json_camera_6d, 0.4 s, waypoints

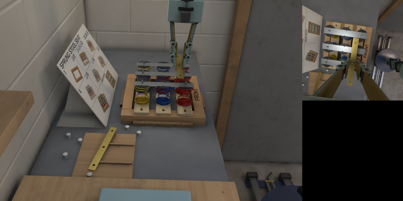R 110 -156 1164, -4 84 53, 100 5 1, 23. Base. Camera 1575, 2 -84 -55
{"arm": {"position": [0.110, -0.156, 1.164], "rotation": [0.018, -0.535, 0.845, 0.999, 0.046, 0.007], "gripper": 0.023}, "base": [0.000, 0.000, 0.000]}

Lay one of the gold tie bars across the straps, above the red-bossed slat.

{"arm": {"position": [0.137, -0.161, 1.212], "rotation": [0.019, -0.546, 0.838, 0.999, 0.035, 0.000], "gripper": 0.000}, "base": [0.000, 0.000, 0.000]}
